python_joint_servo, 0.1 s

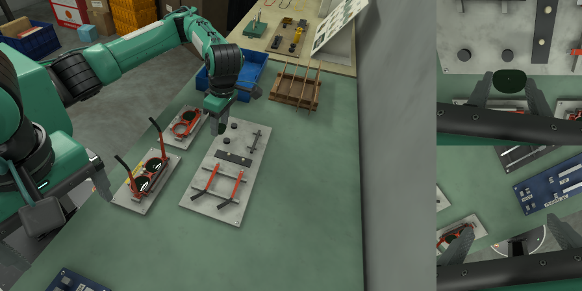R joints 129 19 -98 88 126 -97 69, 524 -29 1019, 0 0 -100, 0 -100 0, 110. L joints 130 76 -116 116 104 -98 45, 466 421 847, 0 0 -100, 10 -99 0, 49. Torso joints 374. Base. Camera 768 -49 1343, -38 58 -72, 81 58 5
right.servo_j([2.246, 0.340, -1.702, 1.540, 2.201, -1.694, 1.196])
right.gripper.move(0.110)
left.servo_j([2.271, 1.325, -2.020, 2.020, 1.811, -1.705, 0.777])
left.gripper.move(0.049)
torso.move(0.374)
base.move(0.000, 0.000, 0.000)

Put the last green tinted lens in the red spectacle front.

left.servo_j([2.295, 1.391, -1.982, 2.153, 1.837, -1.753, 0.863])
left.gripper.move(0.048)
